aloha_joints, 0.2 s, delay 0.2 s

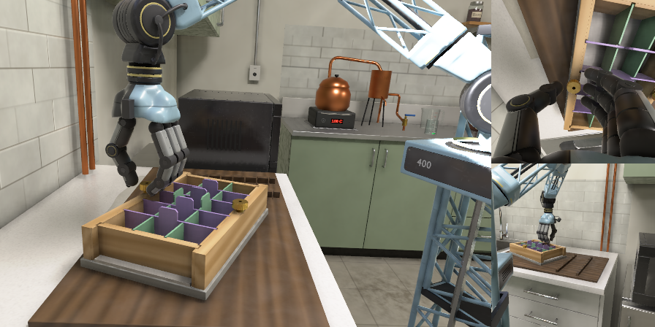R joints 51 51 54 93 134 -61 55, 751 -201 116, 0 -1 -100, -78 62 0, 37, tips 0 -31 176, 30 28 179, 0 29 178, -30 28 178. Torso joints 561. Camera 865 461 331, -42 -87 -26, -90 42 6
[0.886, 0.882, 0.943, 1.616, 2.342, -1.069, 0.967, 0.24, 0.000, -0.031, 0.176, 0.030, 0.028, 0.179, 0.000, 0.029, 0.178, -0.030, 0.028, 0.178, 0.561]

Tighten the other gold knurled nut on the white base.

[0.949, 0.963, 1.081, 1.617, 2.217, -1.146, 0.282, 0.24, 0.000, -0.031, 0.176, 0.030, 0.028, 0.179, 0.000, 0.029, 0.179, -0.030, 0.028, 0.178, 0.561]
